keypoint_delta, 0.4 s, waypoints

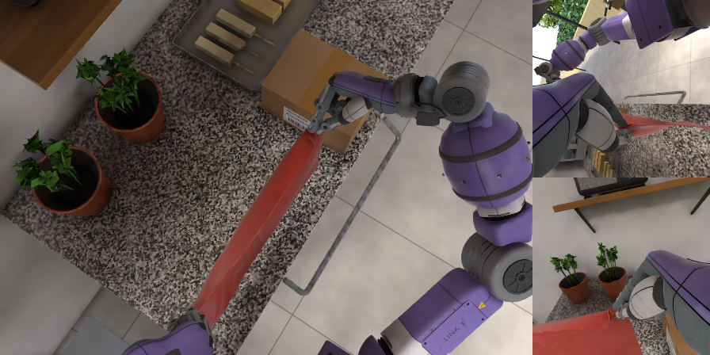R 78 714 295, -60 70 -40, -64 -12 76, 0, tips 9 43 125, 17 49 125, 6 45 63, -10 43 56. L -115 715 -7, -10 87 49, -98 0 -21, 0, tips 16 -40 123, 17 -55 124, 7 -45 63, -10 -43 56. Camera 1023, 0 96 28, 100 0 0

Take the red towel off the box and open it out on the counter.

R502500502t508516495i503485493m500500500r500499501 L499500498t500494498i501506498m500500500r500500500
